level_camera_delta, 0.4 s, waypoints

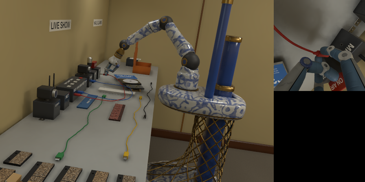R -166 441 1946, -41 91 8, -90 -42 15, 20, tips 0 28 102, 11 4 146, -12 4 146. Base. Camera 508, 3 27 96, 99 -12 0

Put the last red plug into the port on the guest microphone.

R504492504500492500485t500500499i485498492m514498493 B500500500
